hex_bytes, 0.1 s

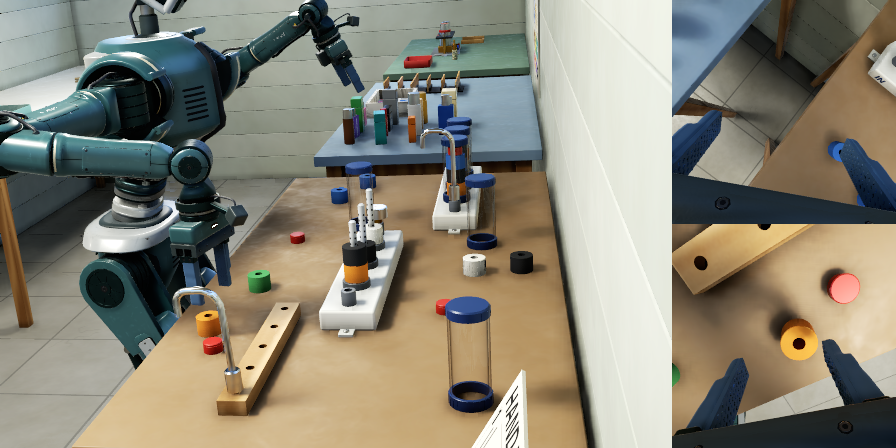R -240 516 1343, 2 100 1, -43 2 -90, 69. L 15 353 2290, 40 91 11, 26 0 -96, 110. Base. Camera 588, -2 30 95, 100 8 0

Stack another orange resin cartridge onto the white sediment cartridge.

7F881D80E8008008005E9800800800800800800000800800800
